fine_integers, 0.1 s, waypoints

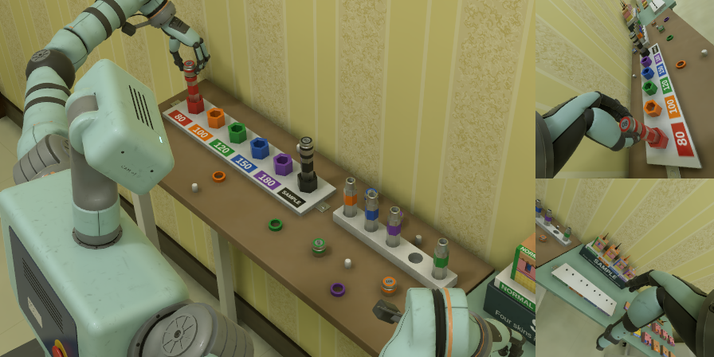R 318 -470 329, 0 0 -100, 100 0 0, 81, tips 13 -10 103, 18 89 104, 3 90 105. L 500 553 125, 0 -1 -100, -64 77 -1, 20, tips 14 -22 104, 20 -56 105, 5 -54 105. Base. Camera -212 -875 1237, 39 63 -67, 82 -57 -5
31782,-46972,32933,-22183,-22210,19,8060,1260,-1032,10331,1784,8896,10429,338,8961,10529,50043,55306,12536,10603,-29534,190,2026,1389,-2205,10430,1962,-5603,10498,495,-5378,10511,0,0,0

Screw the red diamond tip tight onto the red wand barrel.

31686,-47051,32922,-22185,-22215,1,8060,1258,-1031,10331,1785,8896,10429,337,8961,10529,49913,55244,12556,10550,-29535,38,539,1188,-2805,10330,1962,-5202,10498,494,-5078,10411,17,-76,-7
